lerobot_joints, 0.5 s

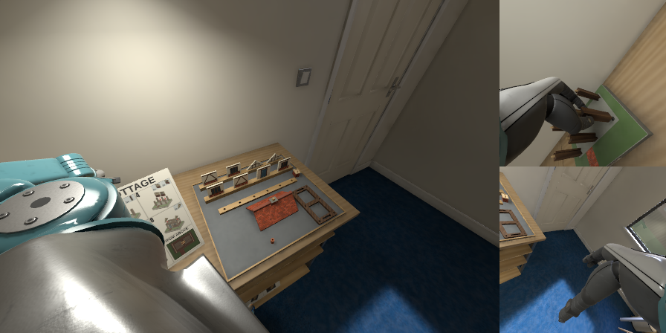R joints 76 52 -58 134 -123 100 -111, 429 -200 308, 0 0 -100, 100 0 0, 96, tips 15 -12 123, 21 106 124, 4 106 125. L joints 88 136 -117 103 38 -46 64, 31 732 124, -25 9 -96, -33 -94 0, 3, tips 16 -33 124, 16 -58 125, 7 -45 63. Torso joints 374. Base. Head 43 41. Camera 108 57 618, 55 51 -66, 68 -73 0
{"right_j1.pos": 76.2, "right_j2.pos": 52.4, "right_j3.pos": -57.6, "right_j4.pos": 133.7, "right_j5.pos": -122.7, "right_j6.pos": 99.7, "right_j7.pos": -111.0, "right_grip.pos": 100, "right_thumb_x.pos": 15.0, "right_thumb_y.pos": -12.0, "right_thumb_z.pos": 123.1, "right_index_x.pos": 21.2, "right_index_y.pos": 105.6, "right_index_z.pos": 124.3, "right_middle_x.pos": 4.0, "right_middle_y.pos": 106.3, "right_middle_z.pos": 125.3, "left_j1.pos": 88.2, "left_j2.pos": 135.9, "left_j3.pos": -117.1, "left_j4.pos": 103.4, "left_j5.pos": 38.3, "left_j6.pos": -46.0, "left_j7.pos": 64.1, "left_grip.pos": 3, "left_thumb_x.pos": 15.7, "left_thumb_y.pos": -33.0, "left_thumb_z.pos": 123.6, "left_index_x.pos": 16.1, "left_index_y.pos": -57.8, "left_index_z.pos": 124.9, "left_middle_x.pos": 6.7, "left_middle_y.pos": -44.9, "left_middle_z.pos": 62.7, "t1.pos": 374.3, "forward.pos": 0.0, "left.pos": 0.0, "turn_left.pos": 0.0, "pan.pos": 43.0, "tilt.pos": 41.4}

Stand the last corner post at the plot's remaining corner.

{"right_j1.pos": 76.2, "right_j2.pos": 52.5, "right_j3.pos": -57.6, "right_j4.pos": 133.7, "right_j5.pos": -122.7, "right_j6.pos": 99.7, "right_j7.pos": -111.0, "right_grip.pos": 100, "right_thumb_x.pos": 15.0, "right_thumb_y.pos": -12.0, "right_thumb_z.pos": 123.1, "right_index_x.pos": 21.2, "right_index_y.pos": 105.6, "right_index_z.pos": 124.3, "right_middle_x.pos": 4.0, "right_middle_y.pos": 106.3, "right_middle_z.pos": 125.3, "left_j1.pos": 88.0, "left_j2.pos": 137.4, "left_j3.pos": -118.5, "left_j4.pos": 103.4, "left_j5.pos": 36.5, "left_j6.pos": -40.4, "left_j7.pos": 61.6, "left_grip.pos": 0, "left_thumb_x.pos": 17.2, "left_thumb_y.pos": -44.6, "left_thumb_z.pos": 119.8, "left_index_x.pos": 17.9, "left_index_y.pos": -46.8, "left_index_z.pos": 120.9, "left_middle_x.pos": 6.7, "left_middle_y.pos": -44.4, "left_middle_z.pos": 63.3, "t1.pos": 374.3, "forward.pos": 0.0, "left.pos": 0.0, "turn_left.pos": 0.0, "pan.pos": 42.9, "tilt.pos": 41.4}
